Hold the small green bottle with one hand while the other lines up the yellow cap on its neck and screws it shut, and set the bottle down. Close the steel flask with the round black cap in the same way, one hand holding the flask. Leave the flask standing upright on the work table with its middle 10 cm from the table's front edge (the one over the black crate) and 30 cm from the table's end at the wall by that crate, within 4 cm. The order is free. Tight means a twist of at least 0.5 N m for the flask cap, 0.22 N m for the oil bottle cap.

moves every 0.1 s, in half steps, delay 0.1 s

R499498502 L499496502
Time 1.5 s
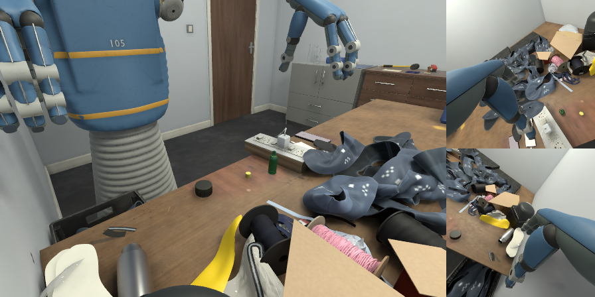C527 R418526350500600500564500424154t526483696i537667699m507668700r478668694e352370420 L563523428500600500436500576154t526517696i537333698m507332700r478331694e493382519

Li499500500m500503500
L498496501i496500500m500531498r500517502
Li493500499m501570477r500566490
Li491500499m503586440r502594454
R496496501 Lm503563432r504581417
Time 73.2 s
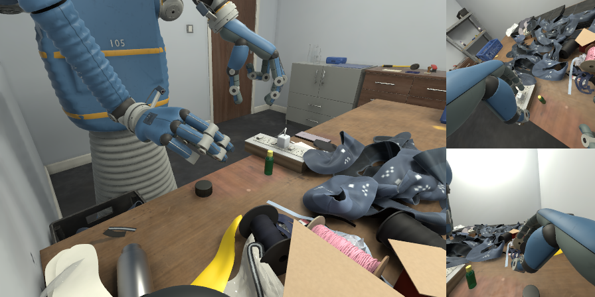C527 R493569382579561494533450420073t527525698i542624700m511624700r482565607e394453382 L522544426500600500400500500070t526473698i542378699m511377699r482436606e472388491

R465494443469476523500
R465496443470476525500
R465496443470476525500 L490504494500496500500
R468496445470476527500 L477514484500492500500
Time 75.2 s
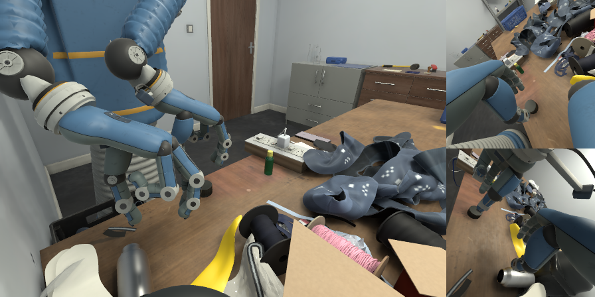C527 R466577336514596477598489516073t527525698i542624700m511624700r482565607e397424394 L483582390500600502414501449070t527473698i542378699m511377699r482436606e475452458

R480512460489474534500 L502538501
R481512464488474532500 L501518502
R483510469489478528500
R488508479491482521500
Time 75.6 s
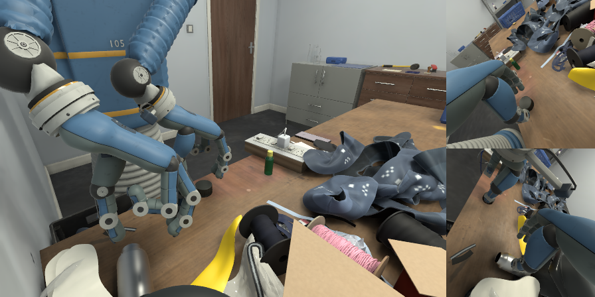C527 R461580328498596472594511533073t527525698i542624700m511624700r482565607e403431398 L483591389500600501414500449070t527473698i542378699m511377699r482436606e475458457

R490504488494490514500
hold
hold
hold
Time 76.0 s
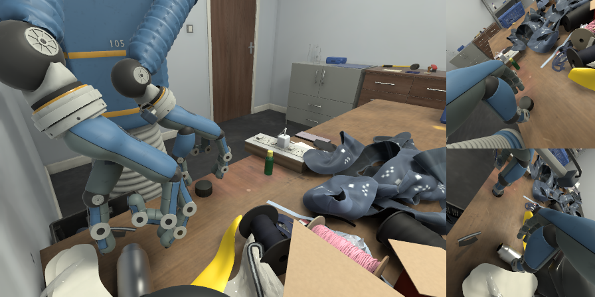C527 R459581324491595469589522540073t527525698i542624700m511624700r482565607e408436401 L483591389500600500414500450070t527473698i542378699m511377699r482436606e475457457

hold
hold
R501496504
R504496505 L501496504
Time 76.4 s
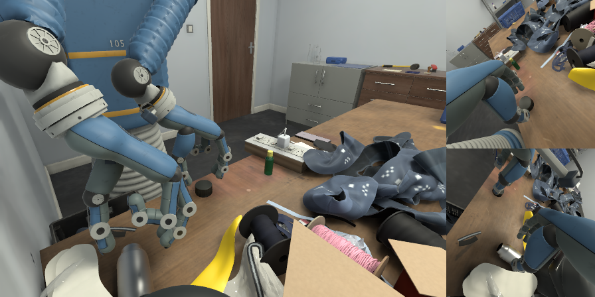C527 R459581324491594468589522540073t527525698i542624700m511624700r482565607e408435401 L483591389500600500414500450070t527473698i542378699m511377699r482436606e475457457

hold
hold
hold
R499500502 L501500504t500499500
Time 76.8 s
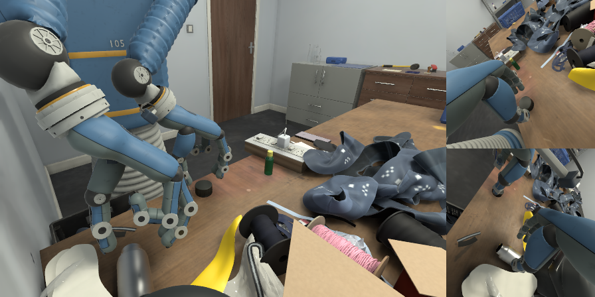C527 R460581325491594468589522540073t527525698i542624700m511624700r482565607e408435402 L483591390500600500414500450070t527473698i542378699m511377699r482436606e475457457

R497518497 L501510504t500497500i500501500m500501500
R495536489 L501522504t501487499i499505500m500505499r500499497
R492548486 L499532504t500498500i500501500m500501500r500499500e501552498
R494548485 L499534502t500488498i499506499m500506499r500500498e509560502
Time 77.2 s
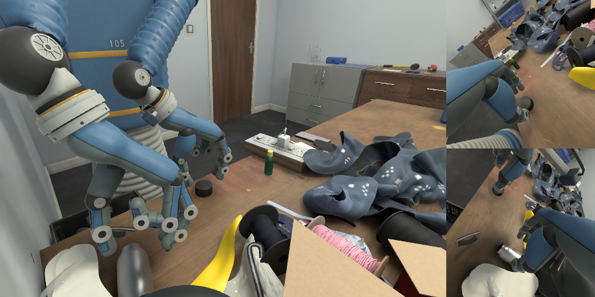C527 R459584324491594468589522540073t527525698i542624700m511624700r482565607e408438400 L483592390500600501414500450065t527469698i542379699m511378699r482435606e475459457

R494542487 L499534504t499504501i500500501m500501501r500501502e506558500
R495538489 L502528506i500500501
R495536491 L502520506
R495532491 Lt500503500
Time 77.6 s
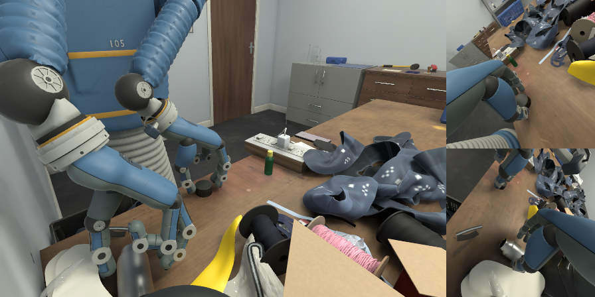C527 R458593321490594469589522540073t527525698i542624700m511624700r482565607e407446396 L483599390500600501414500449059t526466698i541381700m511381699r482436606e477466457

R496520495
hold
hold
hold
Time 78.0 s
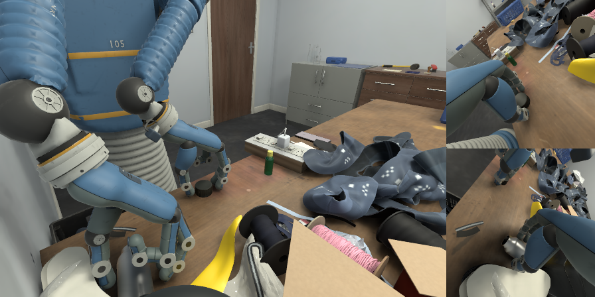C527 R458597319491594469589522540072t527525698i542623700m511624700r482565607e407450395 L483600390500600500414500450062t526469698i541381700m511381700r482436607e477467457

Rt500505500i500495500m500495500 Lt500495500i500507500m500505500
hold
Rt500505500i500495500m500495500 Li500507500m500505500
Rt500504500i500495500m500495500 Lt500496500i500507500m500505500
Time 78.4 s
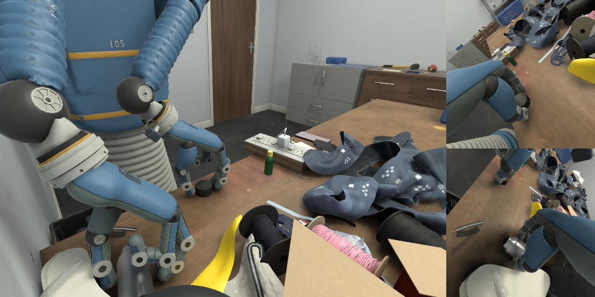C527 R458597319491594468589522540064t527529698i542619700m511620699r482565607e407450394 L483600390500600500414500450053t526465698i541387700m511385700r482436607e476467457

Rt500499500i500495500m500495500 Li500507500m500505500
Ri500495500m500495500 Lt500496500i500507499m500505500
Ri500495500m500495500 Lt500501500i500502499m500505500
Ri500496500m500495500 Lm500505500
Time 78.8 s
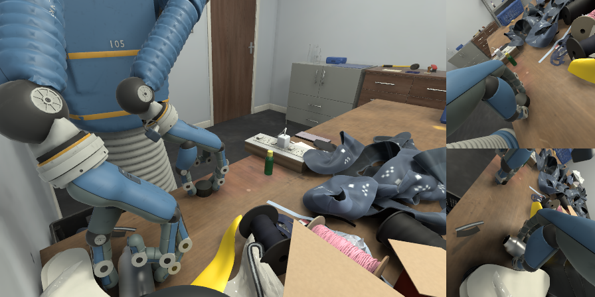C527 R458597319491594468589522540059t527530698i542614700m511614699r482565607e407450394 L483600390500600500414500450045t526463698i542393700m511390700r482436607e476467457

Ri500495500m500495500 Lm500505500
Ri500496500m500495500 Lt500498500m500501500
Ri500495500m500495500 Lt501486498i499505499m500504498r500499497
Rt500504500i500501500m500500499 Lt502473495i499511498m499509496r500500495
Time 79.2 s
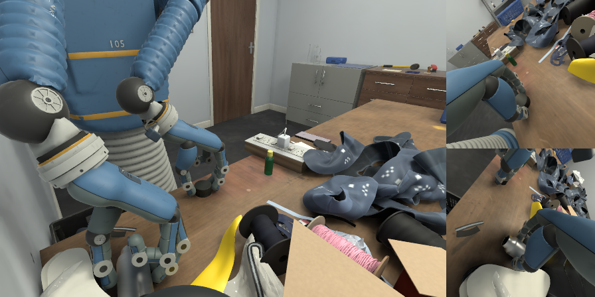C527 R458597319491594468589522540055t526528698i542609700m511609700r482565607e407450394 L483600390500600500414500450045t526465698i542394699m511395700r482436607e477467457

Rt501516498i499496499m500496498r500500497 Lt503467491i498515496m499514494
Rt502528495i499491497m499491496r500500495 Lm499515494r500500495
Rt502534492i498485496m499485495 Lt502471493i498516496m500516495r500500495
Rt502532493i498484496r500500495 Lt501477495i499514497m500513496
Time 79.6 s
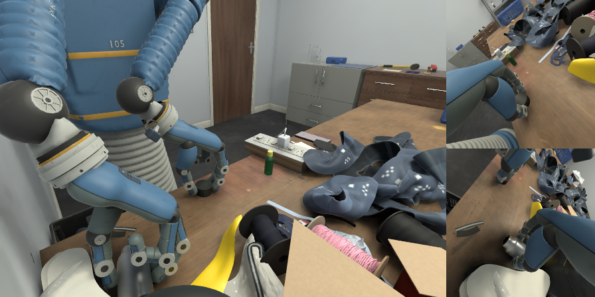C527 R458597319491594468589522540051t527532698i542608700m511608699r482565603e407450394 L483600390500600500414500450040t527460698i542394700m511394699r482435600e477467457

R500490508t502533493i498483496m499483495r500500495 L499492502t502473493i498515496m500515495r500499496
R499482517 L499482502t501477495i498512497m499512496r500499496
R495476533r500501496 L499472502r500499496
R491474550r500501496 L501460504r500499496
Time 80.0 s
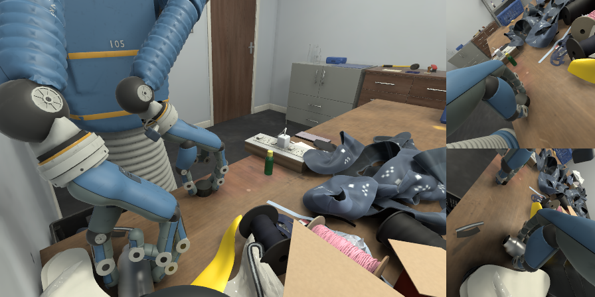C527 R458597321491594468589522540050t526532698i541608700m511608700r482565598e407447396 L483599390500600500414500450040t526461698i542395700m511395700r482435595e477465457

R488470562 L501450504
R486458562r500501496 L501440504r500498498
R485434556e492436517 L499436502t502475494i499513497r500498498
R484406552r500502497e482416516 L501432502t502472493i498514496m500514495r500498498
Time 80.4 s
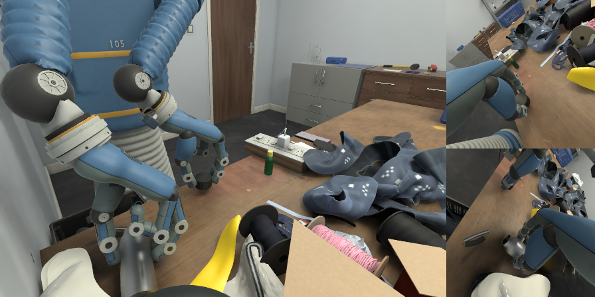C527 R456592329491594467589522539049t526532698i542608700m510607699r482566594e408439399 L483592390500600500414500450040t526461698i542395700m511395700r482433592e478460458

R490400546505504496500e475418513 L501430502t502473493m500513495
R496418538510514491500i498483495r500502498e476444503 L501428502t501476495i498512497m500512496
R502448531517524485500 L501430504t501477495
R505468524520532482500 L502432508500496500500t502474493i498513496m499513495
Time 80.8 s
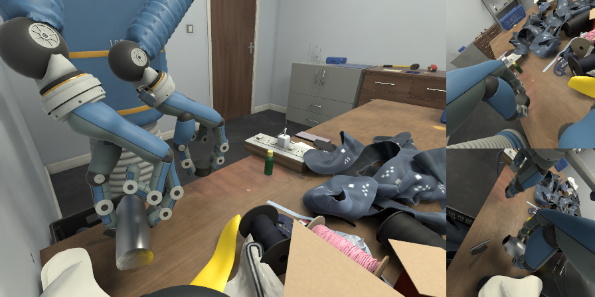C527 R454577338493595469592518536049t526532698i542608700m510607699r482568590e401420402 L483579390500600500414500450040t526461698i542395700m511395700r482431590e480450460

R506476521521536479500 L506432513500492500500t502470492i498515496m499514495
R506480521521536478500 L506434521502484501500t503467491i498516495m499516494
R507482525521536478500 L509432524502480501500
R508484527520536476500 L508434529502478501500
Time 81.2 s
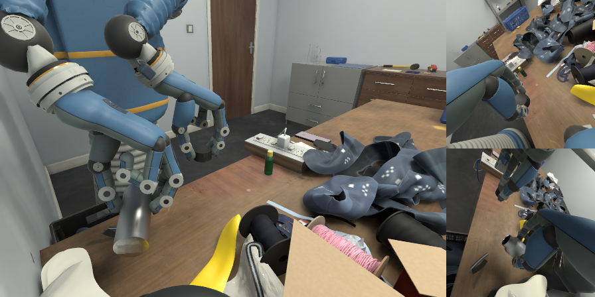C527 R456574341499598480598505519049t526532698i542608700m510607699r481569590e396417398 L484569391500600499416500446040t526461698i542395700m511395700r482431590e481444462

R508482527520536476500 L510434528500478500500
R508484527518536476500 L511436530500478500500
R508486529519534478500 L511436530502478501500
R509488533518534476500 L511436530502478501500
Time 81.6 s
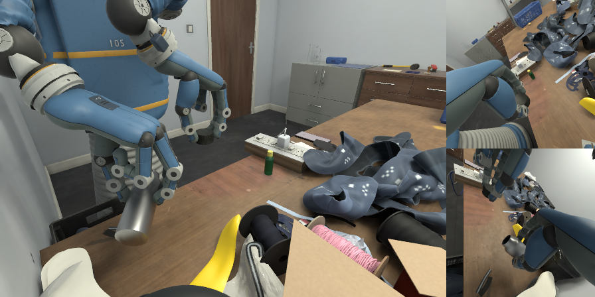C527 R458571345510599491599490497049t526532698i542608700m510606699r481569590e388414393 L485558395500600499423500436040t526461698i542395700m511395700r482431590e484437465

R508488535518534476500 L510436528502478501500
R508488535518534476500 L510436528502476499500
R510488535518534476500 L508436529502478499500
R510490535518534476500 L511436530502478499500
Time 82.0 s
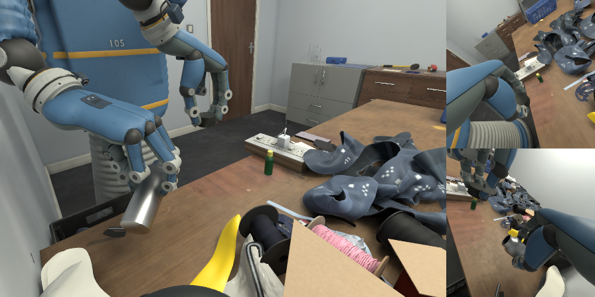C527 R460569352525597499593476471049t526532698i542608699m510606699r481569590e386414391 L487546401500600500434500425040t526461698i542395700m511395700r482431590e487430470

R510492535518534474500 L511438530502478501500
R510492535518534474500 L510442526502480501500
R510492537518534474500 L508448523502482501500
R511492538518532476500 L507456519502484501500
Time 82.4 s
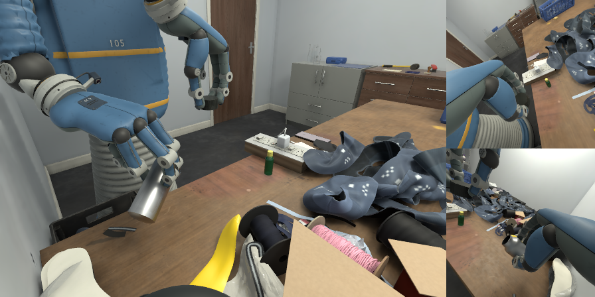C527 R462568357538592502581467452049t526532698i542608699m510606699r481569590e386416390 L488537405500600500443500418040t526461698i542395700m511395700r482431590e489426473

R511494540518532474500 L507464517500488500500
R512496542518532474500 L504472515500490500500
R514496544517532472500 L503482512
R514496544517532472500 Lt502473493i498514496m500513495r500499500
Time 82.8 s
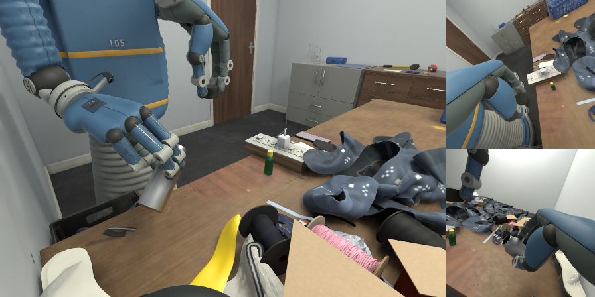C527 R465567363554584501561461431049t526532698i542608699m510606699r481569590e386422386 L489531407500600500450500413040t526461698i542395700m511395700r482431590e491422475

R514498544517532472500e516558483 Lt501477495i498512497m500511496
R514498544517532472500e516562483
R516498548517530472500
R519500551517530470500
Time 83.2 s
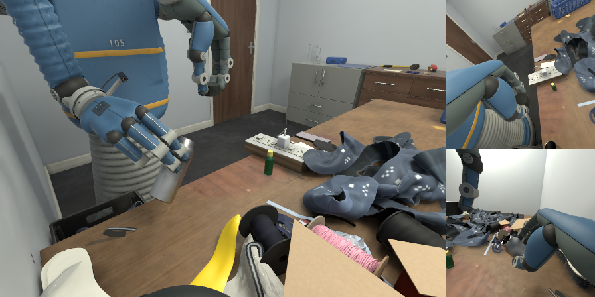C527 R468566369566575497542461418049t526532698i542608699m510606699r481569590e388429385 L490530407500600500451500413040t526461698i542395700m511395700r482431590e491422475

R520502555518530470500e527580494
R520504557518528468500e536584502
R523504558518528468500
R523506560518528468500
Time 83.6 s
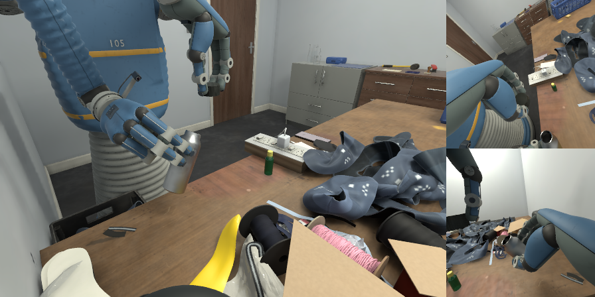C527 R472566377577563491518464408049t526532698i542608699m510606699r481569590e393441383 L490530407500600500451500413040t526461698i542395700m511395700r482431590e491423475

R526508563518526468500
R527510567519524465500
R528512569519522465500
R529514573521522465500
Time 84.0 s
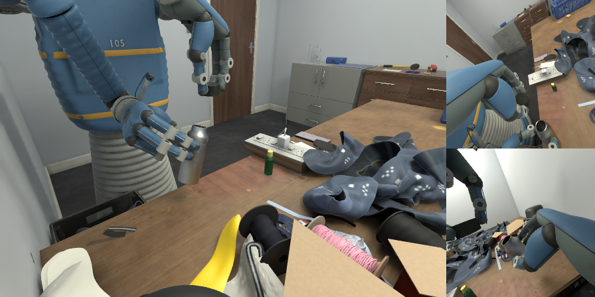C527 R476567387585549483496473404049t526532698i542608699m510606699r481569590e398457384 L490530407500600500451500413040t526461698i542395700m511395700r482431590e491422475

R532518576523520464500 L499504502
R535520579524516466500 L499518502
R533520574523510471500 L499536502
R526516561518506476500 L499548502
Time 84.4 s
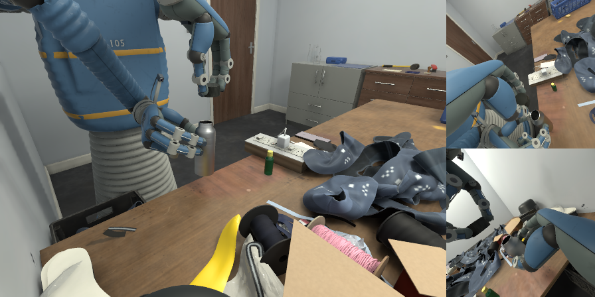C527 R482569399591534476478489403049t526532698i542608699m510607699r481569590e402476388 L490531408500600500451500413040t526461698i542395700m511395700r482431590e491423475

R515510539512502484500 L499550502
R506504521 L497540503
L497526503t502473493i498513496m499513495
R499496502 Lt503470492i498515496m499514495
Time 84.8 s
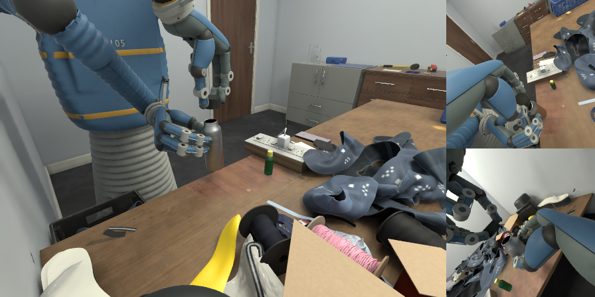C527 R486572407593526475474500403049t526532698i542608699m510607699r481569590e404486392 L490540408500600500451500413040t526461698i542395700m511395700r482431590e491428473

Lt502476494i498512497m499511496
Lt502477495m500511496
hold
hold
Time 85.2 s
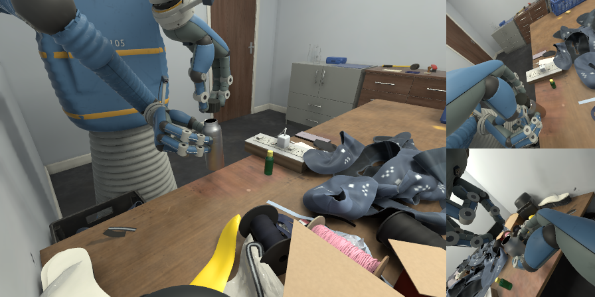C527 R486571408594526476475500403049t526532698i542608699m510607699r481569590e404485392 L490541408500600500451500413040t526461698i541395700m511395700r482431590e491429473

hold
hold
R498498501 L496496501
hold
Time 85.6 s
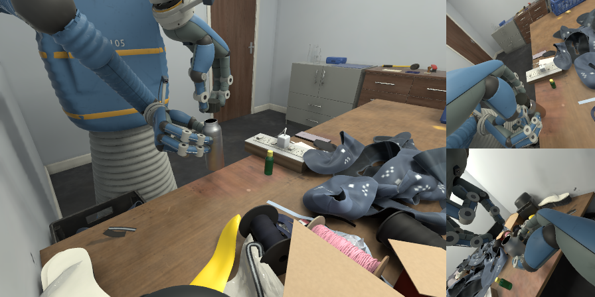C527 R486572408594526476475500403049t526532698i542608699m510607699r481569590e404485392 L490541408500600500451500413040t526461698i541395700m511395700r482431590e491429473

hold
R498496501
hold
L499498502
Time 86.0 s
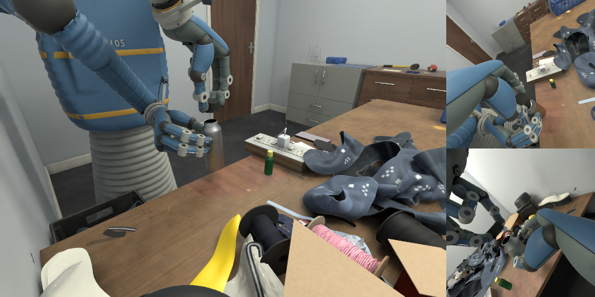C527 R486572407594526476475500403049t526532698i542608699m510607699r481569590e404485392 L489541407500600500451500413040t526461698i541395700m511395700r482431590e491429472

hold
R496496501 L497508503
R494494502501500504500 L495524505499500498500
R495494504502500508500 L494534508
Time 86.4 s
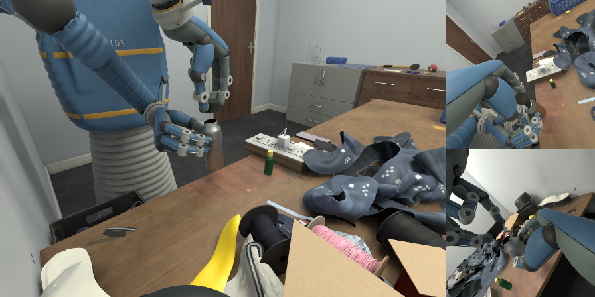C527 R486572407594526476475500403049t526532698i542608699m510607699r481569590e404485392 L489542408500600500451500413040t526461698i541395700m511395700r482431590e491430472

R495494504503500510500 L496534507
R495494504502500508500 L497524505t502475494i499513496
Lt501476494
Lt501477494
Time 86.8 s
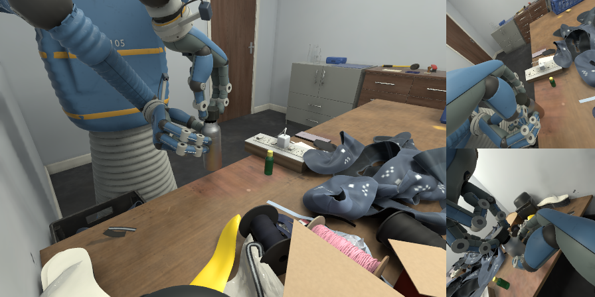C527 R485572407592531476475500403049t526532698i542608699m510607699r481569590e404482391 L489548408501600500451500413040t526461698i542395700m511395700r482431590e491432471

Li498512497
hold
hold
L497500503
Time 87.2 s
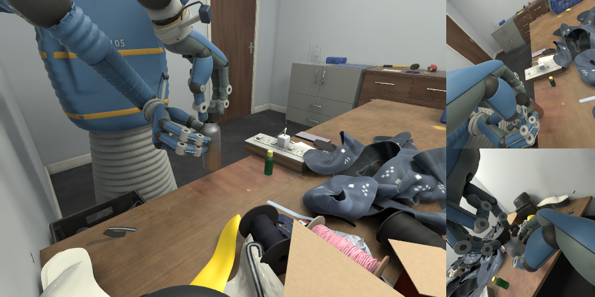C527 R485571407592531476475500403049t526532698i542608699m510607699r481569590e403482391 L489548408501600500451500413040t526461698i542395700m511395700r482431590e491432471

L495502504499500498500
L494504502
hold
L496502501
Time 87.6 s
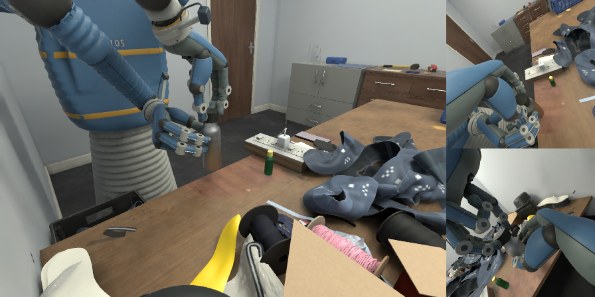C527 R485571407592531476475500403049t526532698i542608699m510607699r481569590e403482391 L488549408501600500451500413040t526461698i542395700m511395700r482431590e491433471

L499504502
L499506502
L499508502
L499510502501500502500
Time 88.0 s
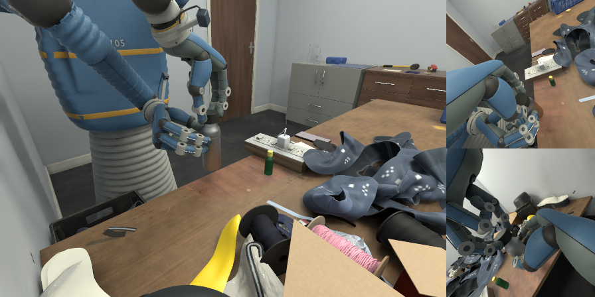C527 R485572407592531476475500403049t526532698i542608700m510607699r481569590e403482391 L488550408501600500451501413040t526461698i542395700m511395700r482431590e491433470

L499512502t503474494i498514496m499512496
R499496502500500500500 L499496502500500500500t503470493i498515496m499514495
Lt503467491i497517495m499515494
hold
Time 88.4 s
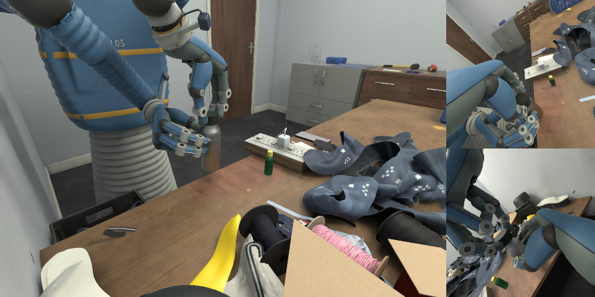C527 R485572407592532476475500403049t525532698i541607699m510607699r481569590e403482391 L489551408501600500451501413040t526461698i542396700m511395700r482431590e491433470

hold
R498498501
hold
Lt503468491
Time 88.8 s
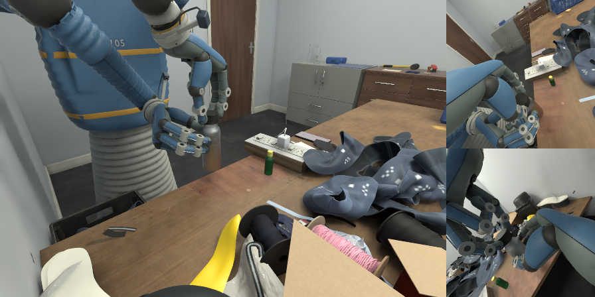C527 R485572407592532477475500403049t525532698i542607699m510607699r481569590e403482390 L488550408502600500451501413040t526461698i541395699m511395700r482431590e491433470

L499494502501500502500t503475494i498513496m500512496r500500499
L499486502t503477495i499512497m500511497
L499484502
L499486502t502477495m500511496r500500501
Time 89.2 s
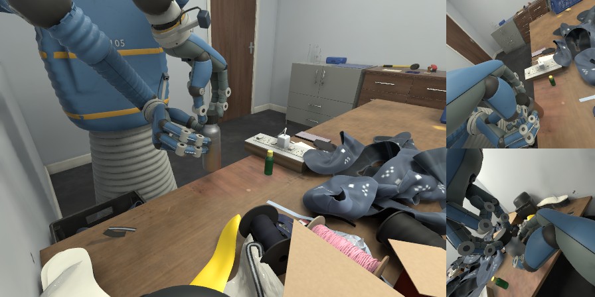C527 R485572407592532477475500403049t525532698i542607699m510607699r481569590e403482390 L488550408501600500451501413040t526461698i542395700m511395700r482431589e491433471

hold
hold
hold
hold
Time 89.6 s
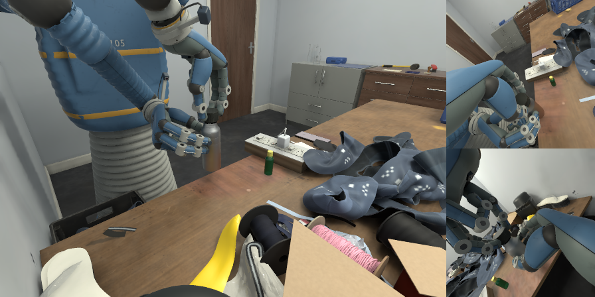C527 R485572407592532476475500403049t525532698i542607699m510607699r481569590e403482390 L488549408501600500451501413040t526461698i542395700m511395700r481430590e491433471

L500500500
L500502500
hold
L501502502
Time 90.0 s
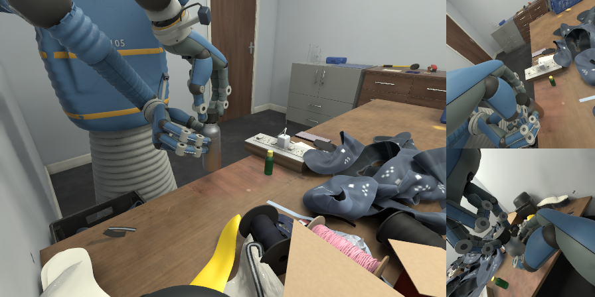C527 R485572407592532476475500403049t525532698i542607699m510607699r481569590e403482390 L489549408501600500451501413040t526461698i542395700m511395700r481430590e491433471

L499502502
L499506502
L499508502
L499508502
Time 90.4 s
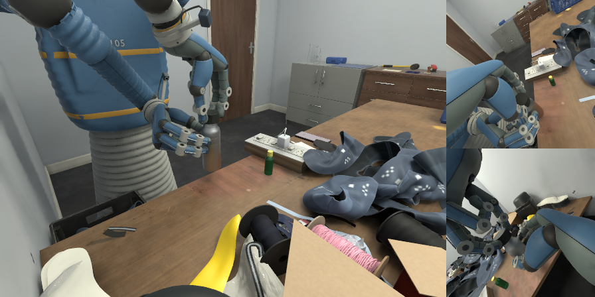C527 R485572407592532476475500403049t525532698i542607699m510607699r481569590e403482390 L489550408501600500451501413040t526461698i542395700m511395700r481430590e491434470

Rt505533492m500485494 L499508502
L499510502t502475494i498513496
L497512503t502472493i497515496m499513496
R499496502 L499494502t503467491i497517495m499515495
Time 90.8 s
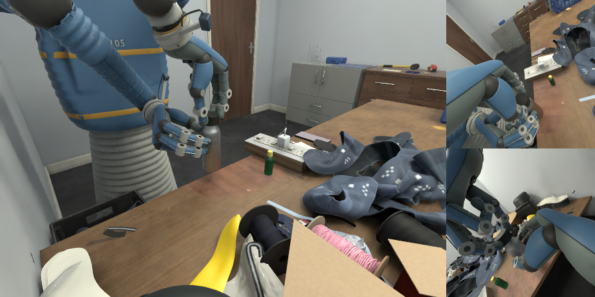C527 R485572407592532476475500403049t525532698i542607699m511607699r481569590e403482391 L489551408501600500451501413040t526461698i542396700m511395699r481430590e491435470

L499492502
hold
L497498503
R498496501
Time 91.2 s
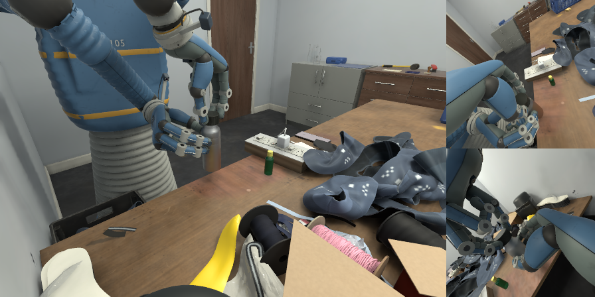C527 R485572407592532476475500403049t526532698i542607699m511607699r481569590e404483391 L489551408501600500451501413040t526461698i542396700m511395699r481430590e491434470

hold
L499494502t502469492i498516495m500514495
L499486502
L499480502
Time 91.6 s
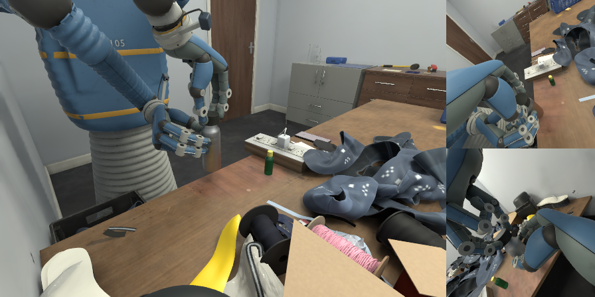C527 R485572407592532477475500403049t526532698i542607699m511607699r481569590e403482391 L489551408501600500451501413040t526461698i542396700m511395699r481430590e491434470

Lt502476494i498513496m499511496r500500499
Lt501477495i498512497m499510497
hold
hold
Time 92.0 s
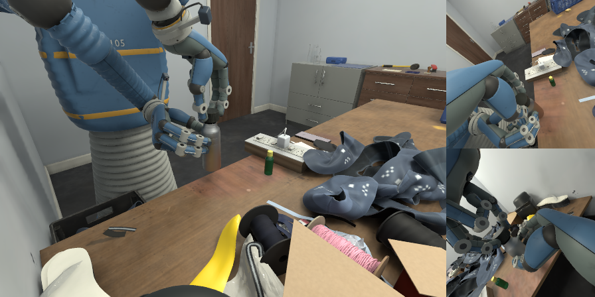C527 R485572407592532477475500403049t526532698i542607699m511606699r481569590e403482391 L489549408501600500451500413040t526461698i542396699m511395700r482431589e491433471

hold
L498498501502500501500
L498500501
hold
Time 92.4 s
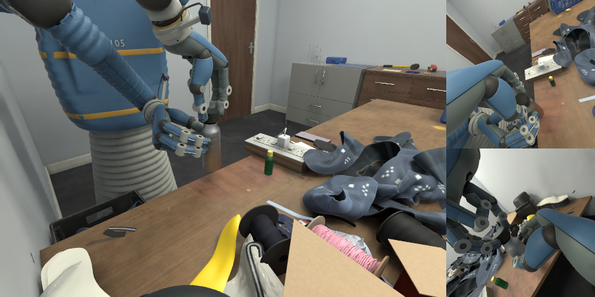C527 R485572407592532476475500403049t526532698i542607699m511606699r481569590e403482391 L489549408500600501451501413040t526461698i542395700m511395700r482431589e491434470

L500502500t502475494i498513496m500511496r500500501
L501502502t502477495
L499506502
L499508502
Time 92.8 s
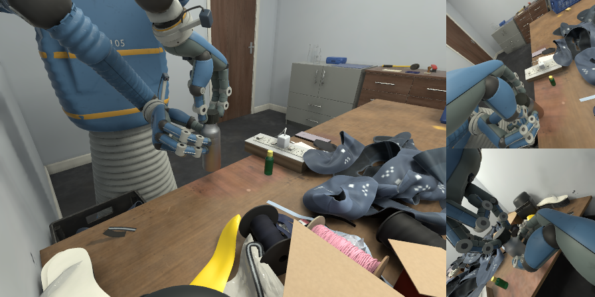C527 R485572407592532476475500403049t526532698i542607699m511606699r481569590e403482391 L489550407500600502451501413040t526461698i542396699m511395700r482431590e491434470

L499508502
L499508502
L499508502
L497512503t502473494i498514496m500512496
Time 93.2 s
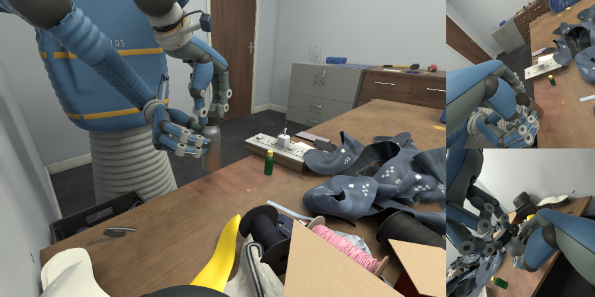C527 R485572407592532476475500403049t526532698i542607699m511607699r481569590e403482391 L489551408500600502451501413040t526462698i542396699m511395700r481430590e491435470

R499496502 L499496502t503470493i498515496m500513496
Lt503468491i498516495m500513495
hold
Lt503468492
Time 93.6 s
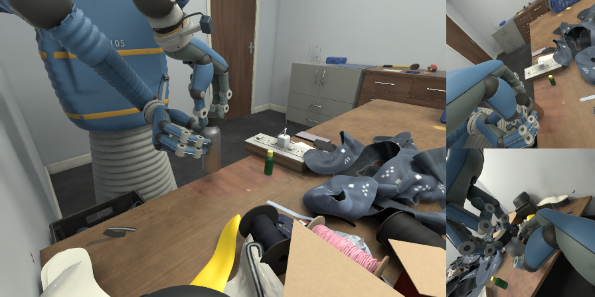C527 R485573407592532476475500403049t525532698i542607699m511607699r481569590e404483391 L489551408500600502451502413040t526461698i542396699m511395699r481430590e491435470

Lt503469492m499514495
hold
R498496501 L498496501t503471493i497515496m499513496
Rt506533493i497483496 L498488501t502477495i498512497m500510497r500500499
